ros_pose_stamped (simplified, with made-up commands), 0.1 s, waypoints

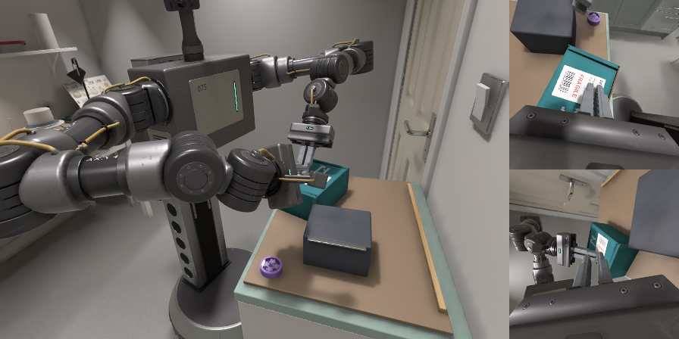R 502 -155 157, -2 92 -40, 40 -36 -84, 12. L 447 -46 103, 8 -64 -76, -99 -11 -1, 5. Base. Camera 736 -605 431, -56 69 -45, 80 59 -8
right_pose: {position: {x: 0.5022, y: -0.1548, z: 0.1569}, orientation: {x: -0.817, y: -0.177, z: -0.103, w: 0.539}}
right_gripper: {position: 0.0122}
left_pose: {position: {x: 0.4466, y: -0.0455, z: 0.1032}, orientation: {x: 0.698, y: -0.628, z: 0.261, w: 0.226}}
left_gripper: {position: 0.0050}
base: {forward: 0.0000, left: 0.0000, turn_left: 0.000}

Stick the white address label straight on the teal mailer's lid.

right_pose: {position: {x: 0.5021, y: -0.1546, z: 0.1570}, orientation: {x: -0.816, y: -0.173, z: -0.105, w: 0.542}}
left_pose: {position: {x: 0.4673, y: -0.0400, z: 0.1103}, orientation: {x: 0.700, y: -0.627, z: 0.255, w: 0.229}}
left_gripper: {position: 0.0193}
base: {forward: 0.0007, left: 0.0000, turn_left: -0.001}
